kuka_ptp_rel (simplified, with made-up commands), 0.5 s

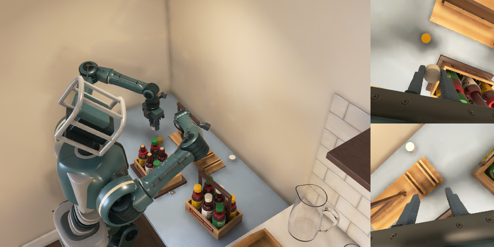R joints 113 2 -118 83 -82 73 -76, 516 1 147, 29 -16 -94, -47 -88 1, 53. L joints 119 53 -119 112 104 -80 61, 422 242 160, 0 0 -100, 13 -99 0, 30. Torso joints 355. Base. Camera -226 -1058 1440, 40 63 -66, 84 -55 -2

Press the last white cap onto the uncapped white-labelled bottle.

R: PTP_REL {A1 -10.03, A2 -4.07, A3 -4.43, A4 -21.52, A5 -8.14, A6 -7.86, A7 -17.23}
L: PTP_REL {A1 5.79, A2 -8.76, A3 7.25, A4 9.71, A5 8.91, A6 -1.35, A7 17.61}
L: GRIP(20.0)
SET_torso({t1 2.1})
